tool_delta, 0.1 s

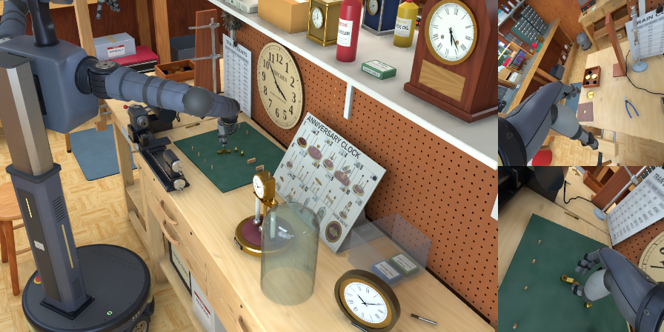R -96 1048 1812, 0 100 0, -16 0 99, 25, tips 15 27 124, 24 67 126, 6 67 125, -10 40 66, -21 39 60. L -582 655 2196, 0 100 0, -48 0 -88, 96, tips 15 12 123, 21 -106 124, 4 -106 125, -13 -107 122, -28 -104 102. Base. Camera 1111, 0 54 84, 100 0 0

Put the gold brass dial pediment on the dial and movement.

R500500512500500500499t500500500i500500500m500501500r500500501l500500500 L500500500 B500500500
